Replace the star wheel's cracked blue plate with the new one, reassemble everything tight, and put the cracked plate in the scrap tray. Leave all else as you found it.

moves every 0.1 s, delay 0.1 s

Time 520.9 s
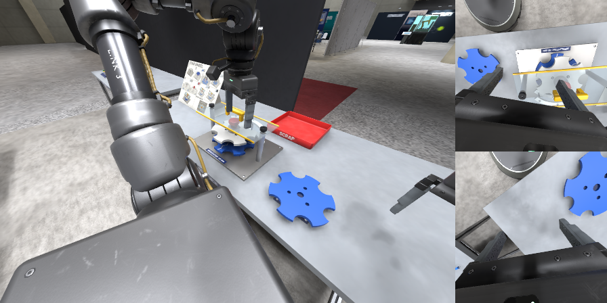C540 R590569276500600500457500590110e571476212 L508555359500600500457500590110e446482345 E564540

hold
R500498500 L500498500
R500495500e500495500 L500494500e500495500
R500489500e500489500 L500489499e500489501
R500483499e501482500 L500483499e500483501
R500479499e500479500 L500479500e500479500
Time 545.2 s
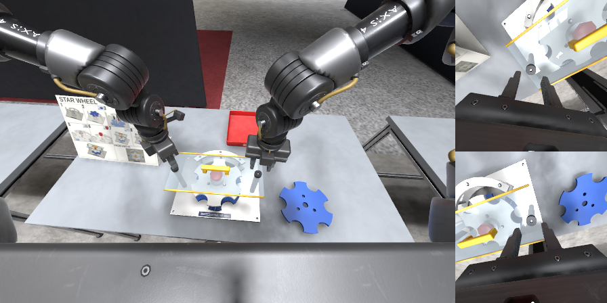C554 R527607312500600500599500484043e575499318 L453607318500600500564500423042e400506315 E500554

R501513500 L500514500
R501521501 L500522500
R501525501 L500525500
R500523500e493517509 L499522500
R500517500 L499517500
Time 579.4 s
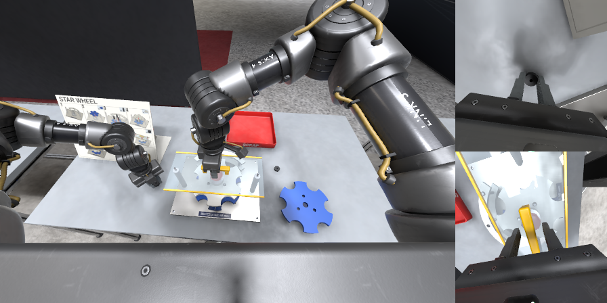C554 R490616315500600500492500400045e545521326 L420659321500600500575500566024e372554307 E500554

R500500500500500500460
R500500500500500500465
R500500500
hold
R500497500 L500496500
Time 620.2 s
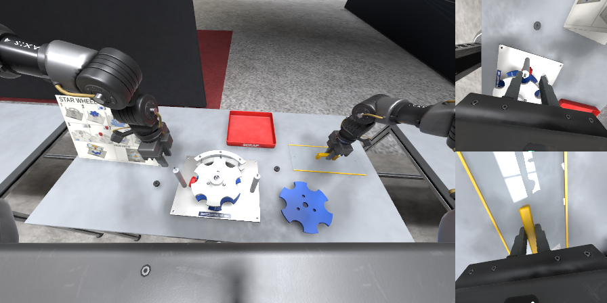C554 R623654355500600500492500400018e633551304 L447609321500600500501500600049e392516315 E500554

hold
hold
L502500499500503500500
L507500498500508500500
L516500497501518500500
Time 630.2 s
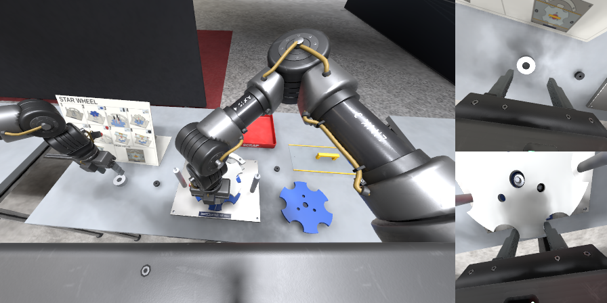C554 R488628294499600500600501492052e533532325 L384634324500600501599500489070e351542279 E500554

R502471501 L544464500499506500500e514477522
R507470507500502499500 L549470499499507500500e520471528
R516470515500503499500 L553475498499508500500e525471532
R527474524500505500500 L555479497500508500500e528477533
R537483531501507500500 L556483496500508500500e532481534
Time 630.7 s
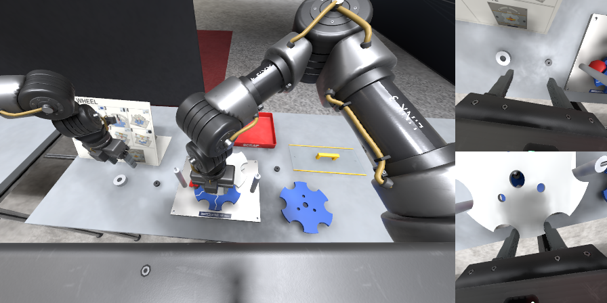C554 R494613299500600499599500488052e544520326 L409619324500600501597500477070e362529293 E500554

R543491533501508500500 L557486495499508500500e536483536
R547496532501508500500 L558489494499508499500e541484536
R549499529501508500500 L557492493500508499500
R550500525501509500500e555499498 L557493492500508500500
R551500522500509499500e555499495 L557494491500508500500
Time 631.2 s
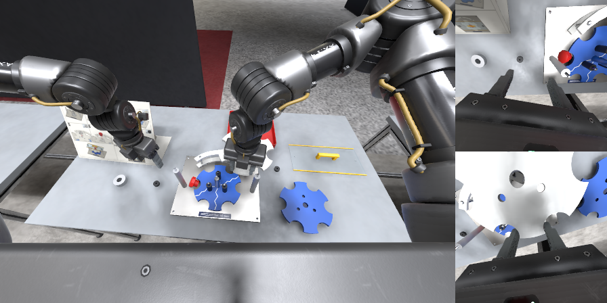C554 R517611314499600500596501473052e573519327 L438614320500600500593501463070e383521311 E500554

R553501519500508499500e554500491 L557496490499508499500
R555502516501508499500 L557497489499508499500
R555502512501509500500 L556498488500508500500
R555502508501509500500 L554502488500508500500
R556503505501509499500e551494476 L550511488500508499500
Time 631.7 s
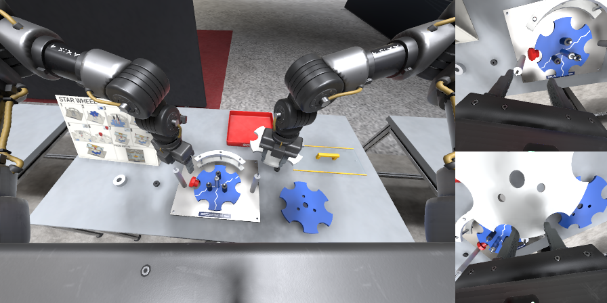C554 R545612322499600499591501459052e602521320 L466612315499600500587501451070e412519324 E500554

R556504501501509499500e545493473 L542523489500507499500
R555504497501509499500e548499470 L532537491500505499500
R554505493500509499500e548507468 L520545495500503500500
R554506490500509499500e547510465 L511547497
R553507487501509499500e545512462 L504542499
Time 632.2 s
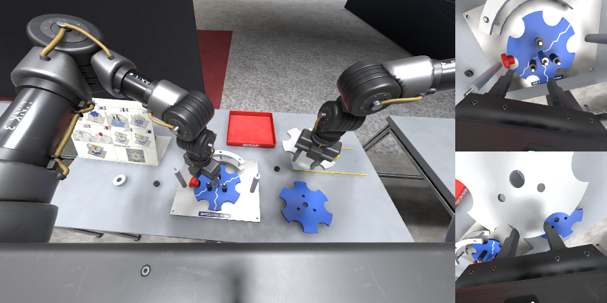C554 R573615320499600499584500445052e627522304 L481630311499600499583500444070e431534330 E500554

R552509482501509499500e545516458 L501536499501501499500
R550510478501509499500e540518456 L499529499
R548512475500509499500e538518453 L499521499
R546515474500509499500e533520452 L499513500
R544518470500509499500e529524450 L499507501
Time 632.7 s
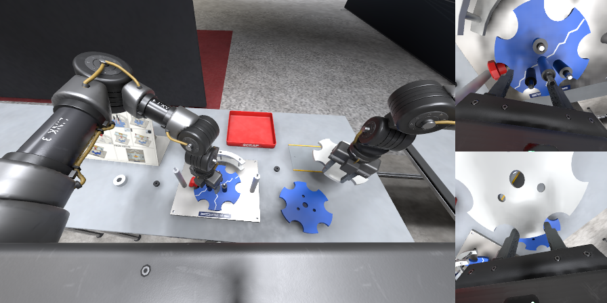C554 R599622309499600500574500432052e648532281 L481644311500600500582500443070e432546332 E500554

R540521468500509499500e527529448 L500504500
R536524467501509499500
R532530467501509499500
R527535468500508499500
R521540472500506499500
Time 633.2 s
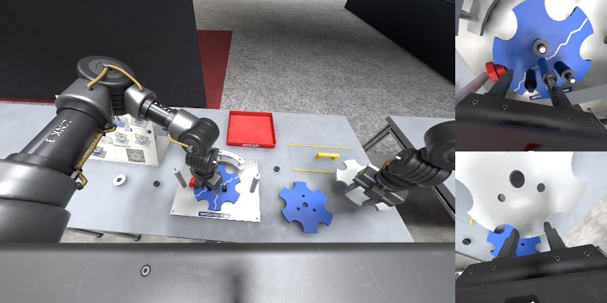C554 R616636293499600500562500422052e658546255 L481645311500600500582500443070e432547332 E500554

R515544479501505499500
R510542486e500513491
R505536493500502499500e499510502
R502527498e497509507
R500519500e498506509
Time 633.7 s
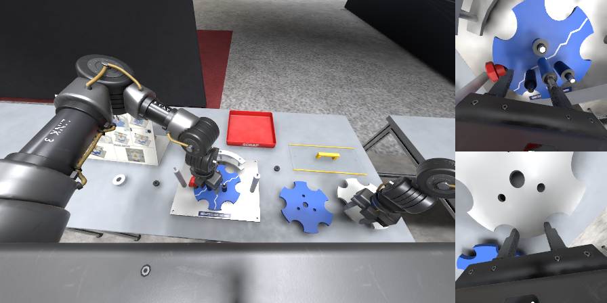C554 R621656286499600499558500419052e659552252 L481645311500600500582500443070e432547332 E500554

R499512500 L499500500
R499506501
hold
R500501499
hold
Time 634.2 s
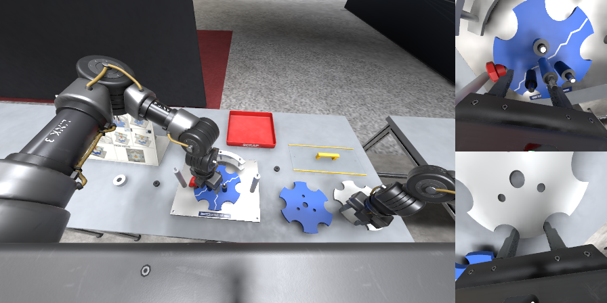C554 R621659286500600500558500419052e659554253 L481645312500600500582500443070e432547332 E500554

hold
R500499500500500500500
hold
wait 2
R499500500500500500518 L499500500500500500460
L500500500500500500460
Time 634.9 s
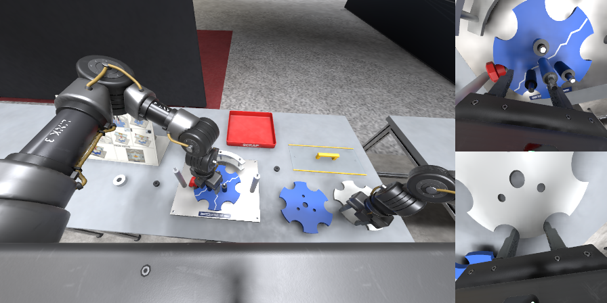C554 R621659286499600500558500419052e659554253 L481645311500600500582500443070e432547332 E500554

L500500500500500500460
R500500500 L500500500500500500460
L500500500500500500460
L500500499500500500469
hold
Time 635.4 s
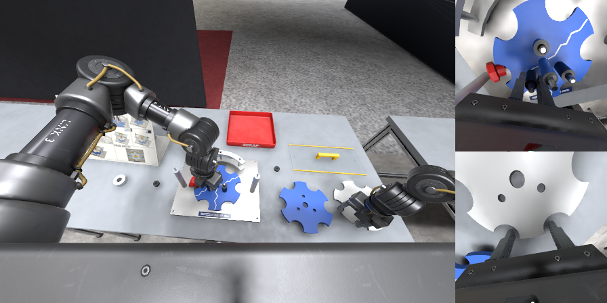C554 R621660286499600500558500419070e659554253 L482645311500600500582500443020e432547332 E500554

hold
R500498500 L500498500
R500493500 L499492500
R499485500 L499484500
R499473500 L499474500
R497462503500498499500 L500467500
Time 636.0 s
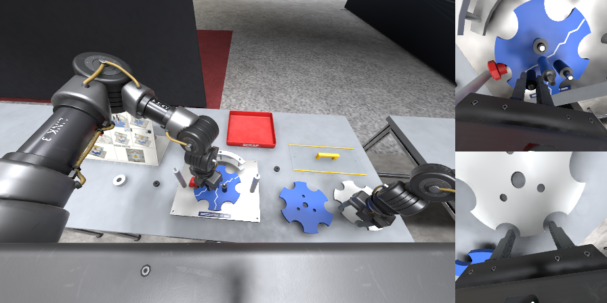C554 R621655286499600500558501419070e659552250 L481641311500600500582500443020e432542331 E500554

R492453509500496500500 L500464500
R485450515499493500500 L499463500
R478452521499491500500 L497461502
R472458526499488499500e491483543 L492459504
R465465529499486499500e487474555 L481461508
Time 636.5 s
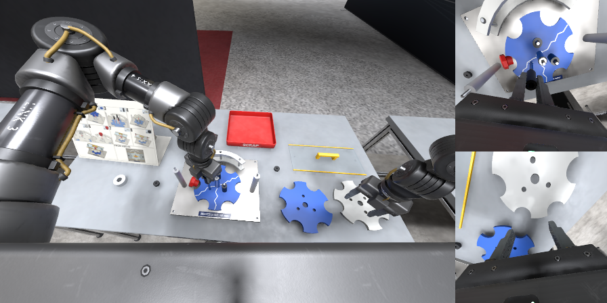C554 R614632293499600501567501425070e658547258 L481622312500600501582500443020e427526329 E500554

R460471530500485500500e479465559 L468466511
R456476530500484500500e472461560 L455476513499499500500
R453479529500484500500e466466559 L446486513
R450482526499484500500e461466557 L442494512e441492477
R448486524500484501500e457468553 L441499509e445488472
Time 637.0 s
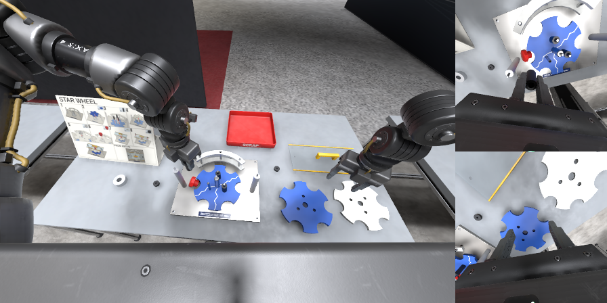C554 R593619308500600500584500446070e643529288 L461609317500600500583499444020e401517320 E500554

R448489521500484501500e454474549 L442500505e447493470
R447491518500484501500 L442500502e446502468
R445492516500484500500 L441501499e446508465
R444493513500484500500 L441503496
R443494510500485501500 L442504493
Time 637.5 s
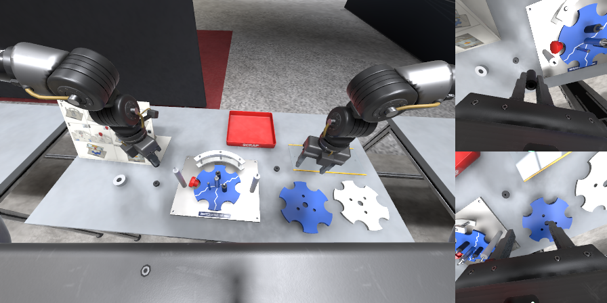C554 R566614318500600500596500472070e618519311 L431609319500600500583499444020e374518303 E500554

R443496506500485501500 L443507490
R443497503500485501500e444494526 L445509487
R443498500500485500500e441492522 L446512484
R443499497500485500500 L447516482
R443499495501485500500 L449521480
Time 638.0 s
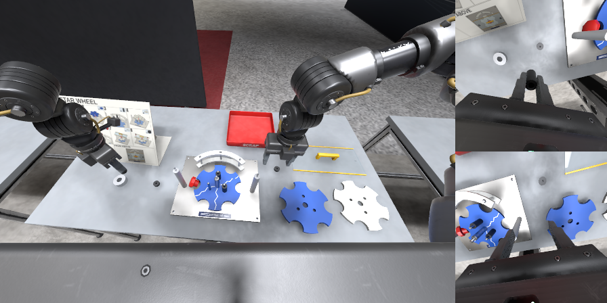C554 R537612320500600499600500498070e589516324 L403614313501600500583499444020e352529279 E500554

R443500492501485501500 L453526478500499501500
R444502489500485501500 L458532478
R445507485500485501500 L464539480
R450513484500486500500e444508502 L471545483
R457522484500488500500e449515501 L479549487
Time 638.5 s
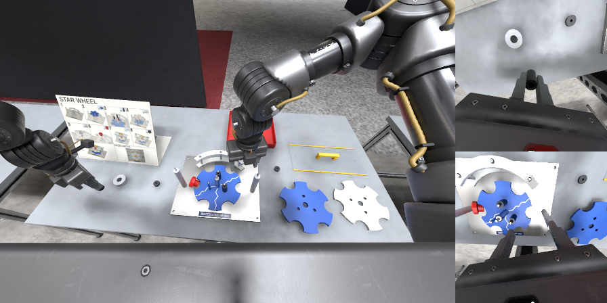C554 R508614315500600500597500525070e559519328 L381630302500600499583500444020e343543259 E500554

R468529488500491501500e461521501 L487548491501500500500e498519492
R483533493500495501500e476527503 L494542495e500518498
R495534498e489530505 L498534498
R500534499e496534506 L501524500
R501533500e498532505 L501515500
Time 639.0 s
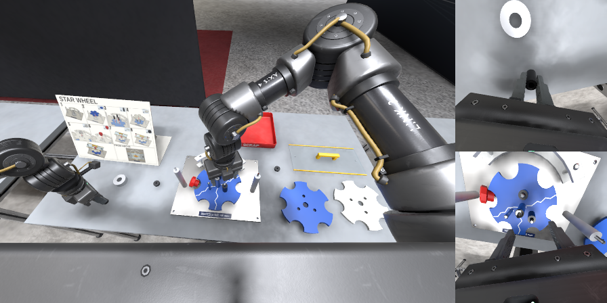C554 R497629310500600500594500535070e547532329 L376652299500600500583500444020e343551259 E500554

R501532499 L501509500
R500529499
R500522500 L501502500
R501515501
R501509500
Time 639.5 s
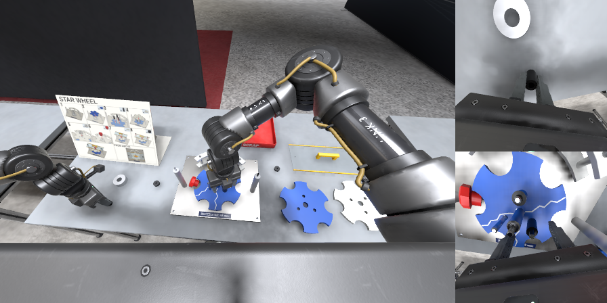C554 R497643310500600500594500535070e546544330 L376655299500600500583500444020e344551260 E500554

R500505500
hold
hold
hold
R500499500500500500460 L500500500500500500520
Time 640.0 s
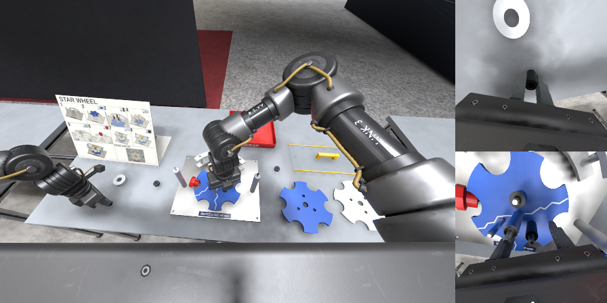C554 R497645310500600500594500535070e545545330 L376655299500600500583500444020e344551260 E500554

R500500500500500500460
R500500500500500500460
R500500500500500500460
R501499500500500500460
R501500500500500500468
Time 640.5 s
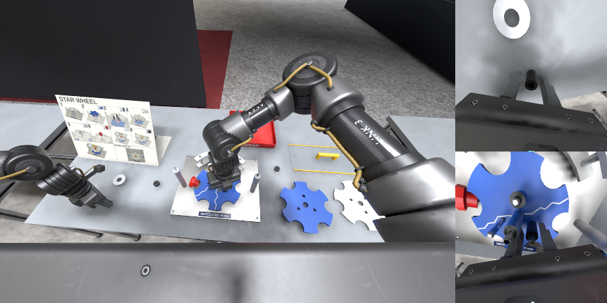C554 R497645310500600500594500535024e545545330 L376655299500600500583500444040e344551260 E500554

hold
R500500500
R500498500 L500498500
R500494500 L500493500
R501486500 L500485500
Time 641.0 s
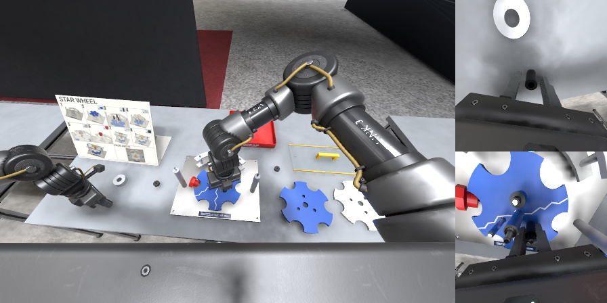C554 R497644310500600500594500535020e546544330 L376654299500600500583500444040e343551260 E500554

R501477500 L501475499
R500469500 L502465500
R500466499 L506457503500499500500
R501466500 L511453507499498500500
R502467501 L521453513499497500500
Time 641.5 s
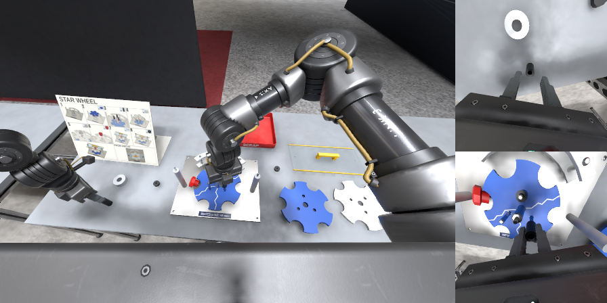C554 R497629310500600500594500535020e548532329 L378636300500600500584500445040e343547256 E500554

R506471505 L531457518499495500500e510479533
R516478514 L541464522500494500500e516470545
R527487522 L546471523500494500500e522464551
R537494529 L550477523499493500500e527465554
R542499533 L552481522499493500500e534465554
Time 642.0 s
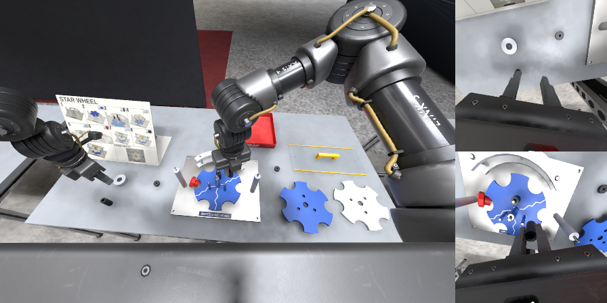C554 R507620318500600500594500535020e561524329 L398619310500600500589500454040e351533277 E500554

R544502535 L554485521500493500500e539468553
R543504535 L554489519500493500500e540474549
R543505535 L555491517500493499500e543482546
R542508534 L555493516500493499500e547486543
R542510533 L556495514500493500500
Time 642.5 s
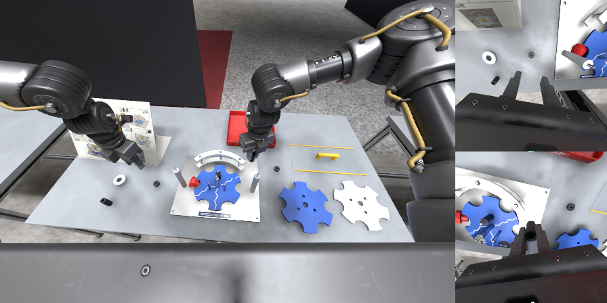C554 R529622336500600499594500535020e583526328 L425613320500600500594500466040e373520302 E500554

R541514533e529507495 L557497512500493500500
R541518533e526509495 L558497510500493499500
R539523531 L558498508500493499500
R535529528 L557500505500493500500
R529535525 L558502504500493500500
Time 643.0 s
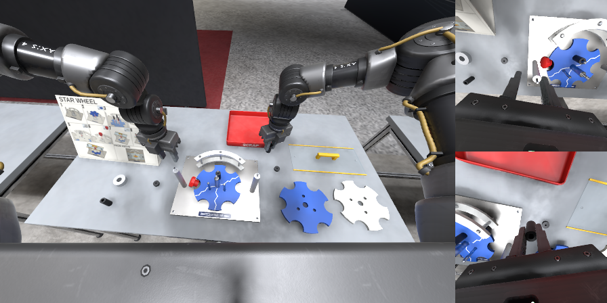C554 R549632352500600499594501535020e595532326 L454612325499600500598500478040e400517319 E500554

R523542518 L558505502500493499500e557501519
R515542512 L557509500500494499500
R507537506 L554516498501494500500
R502529502 L549524496501494500500
R500521500 L539532496500495499500
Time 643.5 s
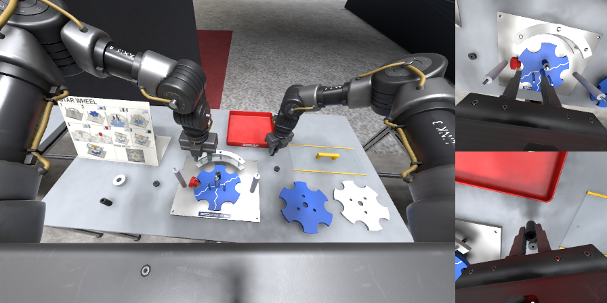C554 R556652358500600499594500535020e595546327 L483619325499600500599501489040e429522328 E500554

R499513499 L527538497500497499500
R498507500 L513539499
R499504500 L504537499
L500534500
L499529500
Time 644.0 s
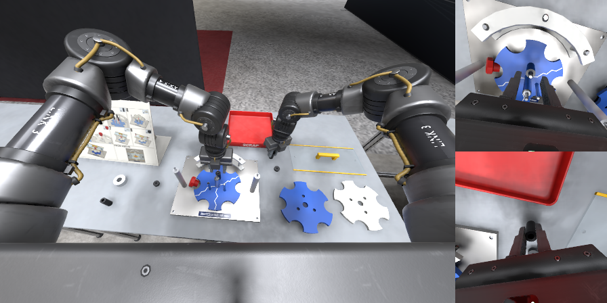C554 R556655358500600500594500535020e595549328 L491637324500600500600500492040e438538332 E500554

L500523500
L500516500
L500509500
L500504501
L500502501
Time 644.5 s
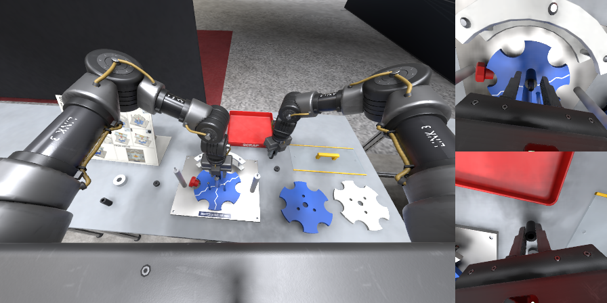C554 R556655358500600500594500535020e595549328 L491645324500600500600500492040e439544332 E500554

hold
L500500500
hold
hold
R500500500
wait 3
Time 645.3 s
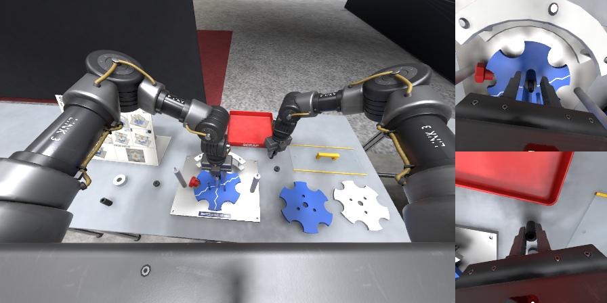C554 R556655358500600500594500535020e595549328 L490645324500600500600500492040e439545332 E500554

hold
R500500500500500500540 L500500500500499500460
R500500500500500500540
R500500500500500500540 L500500500500500500500
R500500500500500500535
hold
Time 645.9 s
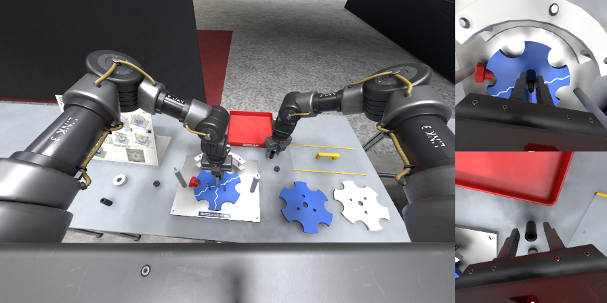C554 R556655358500600500594500535062e595549327 L490645324500600500600500492021e439545332 E500554

hold
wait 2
R500498500 L500497499
R499493499 L500491500
R498483498 L500481500
R497469497 L500472500
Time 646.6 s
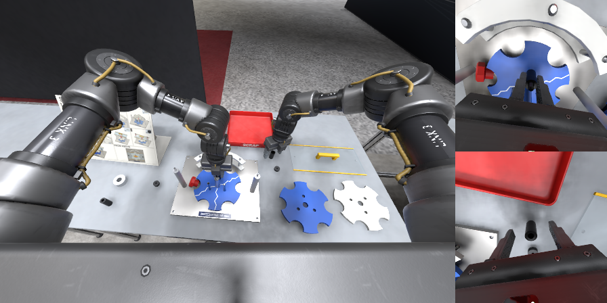C554 R556653358500600500594500535070e595547327 L490643324500600500600500492021e438542331 E500554

R495457495500501500500 L500466499
R491451491500502500500 L500464500
R485450486500503500500 L498462499
R480453481500504500500 L495460500
R475458476499505500500e492470497 L487460499e483466492
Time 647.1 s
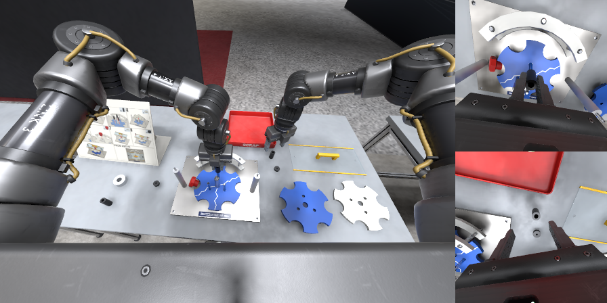C554 R551631353500600501595500532070e597531325 L490625324500600500600500492021e435528330 E500554

R470464472499505500500e486473499 L474462499
R465470468499506500500 L461469498
R462476465500507500500 L450479498
R461483464500507499500 L444489497
R460488463499507500500 L442495498
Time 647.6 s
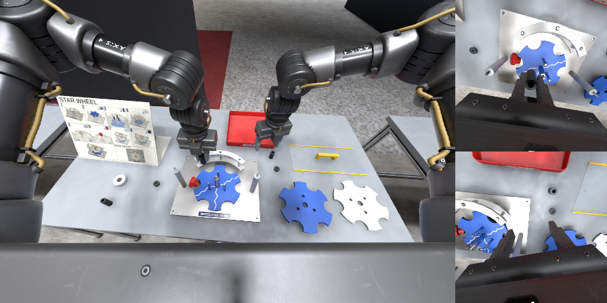C554 R535615338500600501598500522070e588521326 L473610324500600500600500492021e413517324 E500554

R460493463499507500500 L442498497
R460496462499508500500 L443499497e445500476
R459499462499508500500e455497504 L442500497e446501472
R459502461499508500500e453499502 L442500497e449498468
R460507462500507500500e451504501 L442501497e452496465
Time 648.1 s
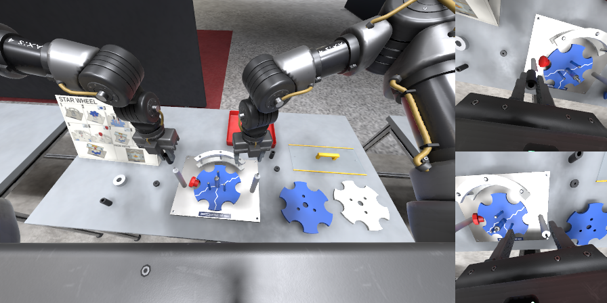C554 R514612319500600500600500508070e567519328 L443609322500600500600500492021e384517311 E500554

R460513462500507500500e449510500 L442502497e453501463
R463519465500507500500 L442502498e455508461
R465526467500507501500 L442503498e457513460
R470534472500506501500 L443505497e462515460
R475542477500505500500 L444508497e466517461
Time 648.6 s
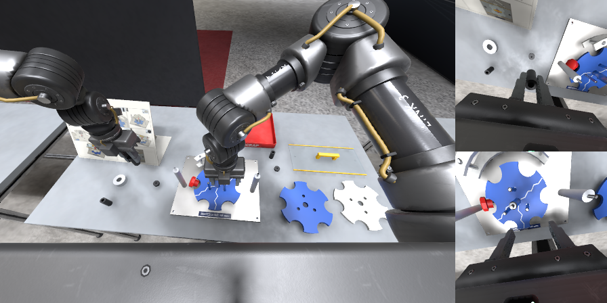C554 R495622301500600500600500496070e541528327 L413610321501600500600499492021e362521290 E500554

R482547483500503500500 L444510498e469519461
R488548489500502501500 L443511498e474520463
R494544494 L444514498e478521466
R499537498 L446517498e482519469
R501528499500500500500 L448522498e486520474
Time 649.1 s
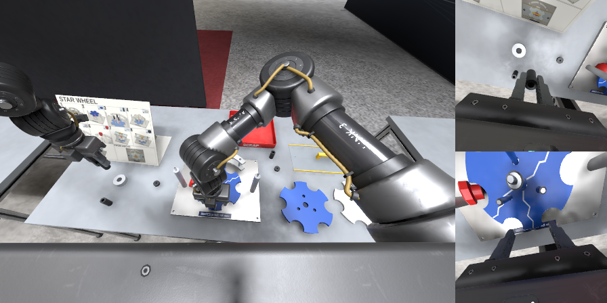C554 R488645294500600500600500491070e531548325 L385616319501600500600499492021e349532272 E500554

R501519500 L450527498e489523479
R500511500 L454533498e491520483
R500506500 L458538499
R500503500 L466543499e497520496
Re501501500 L475548500e499524501
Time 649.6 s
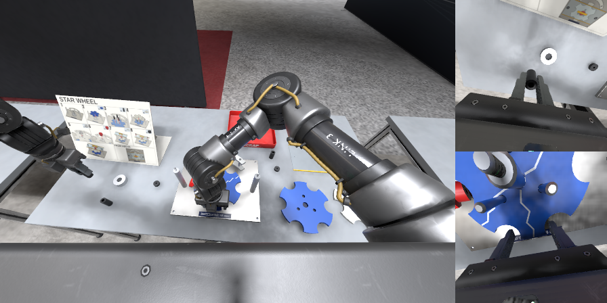C554 R488653294500600500600500491070e530553325 L361633318501600499600499492021e345542265 E500554

L485546500e500523505
R501500501 L493540501
L498531501
R501500500 L501521501
L501513500e501509503
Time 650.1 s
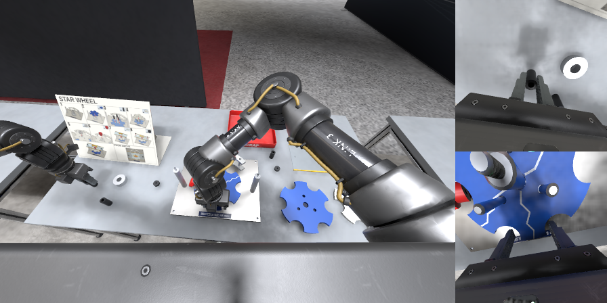C554 R488652294500600500600500491070e530553325 L355652318500600499600500492021e346549268 E500554

L501507500
L500504500
hold
hold
hold
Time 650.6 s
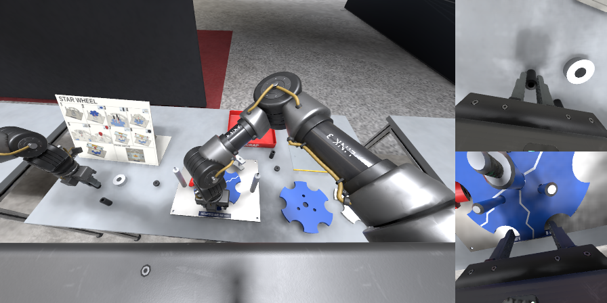C554 R488652294500600500600500491070e530553325 L355655318500600500600500492021e346551268 E500554

R500500500500500500460 L500501501500500500519
R500500500500500500460
R500500500500500500460
R500500500500500500460
R500500501500500500490 L501499500
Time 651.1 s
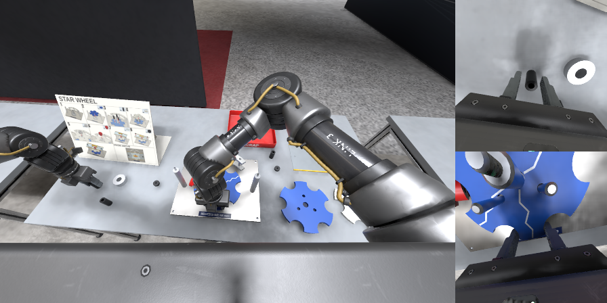C554 R488652294500600500600500491052e530553325 L355655318500600500600500492040e346551268 E500554

R500500501500500500490
R500500500500500500490 L500497500
R500500499 L500492500
R500497499 L500486500
R500491499 L500480500
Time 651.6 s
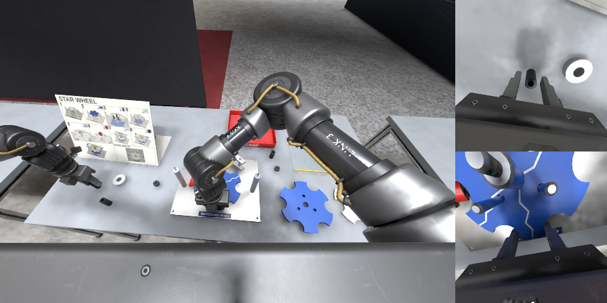C554 R488652293500600499600500491052e530553325 L355652318500600500600500492040e346550267 E500554

R500483499 L501479500
R500477500 L501483500
R501474500 L500490500
R500472500 L500494499
R500472500
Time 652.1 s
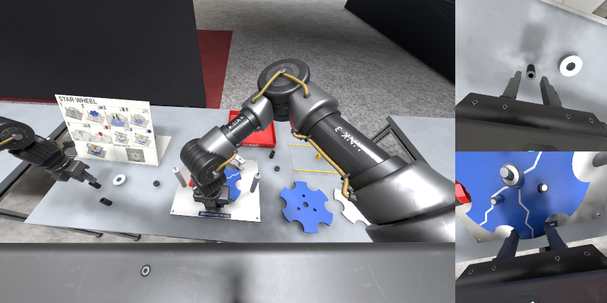C554 R488641293500600499600500491052e531544326 L355645318500600500600500492040e345548265 E500554

R500473500
R500474500
R500473500
R501474500e503476498
R501474501e504476498
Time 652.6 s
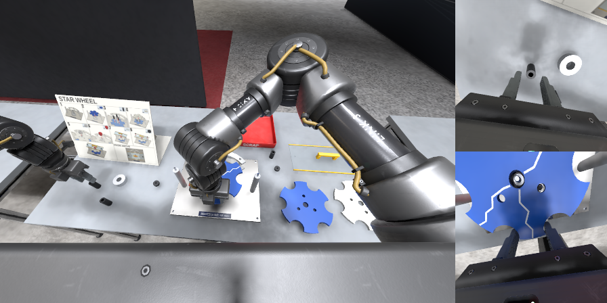C554 R488628293500600499600500491052e533533325 L355645318500600500600500492040e345548265 E500554

R504478506e509480500
R510486516501499500500e517487503
R517493529501497500500e528492507
R523497541500496500500e538495509
R527498548501496500500e541495508
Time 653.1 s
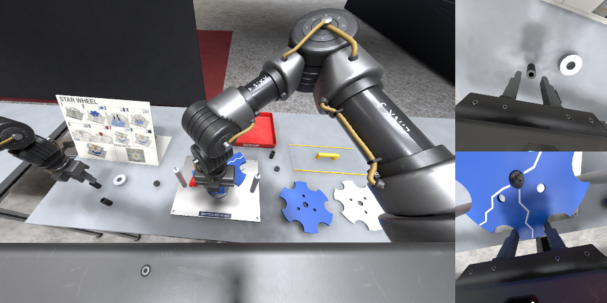C554 R494622304500600499600500495052e545528328 L355645318500600500600500492040e345548265 E500554

R529500550502496500500
R529500550502496500500 L500499500
R529501549501496500500
R529501550501496500500
R529503550501496500500
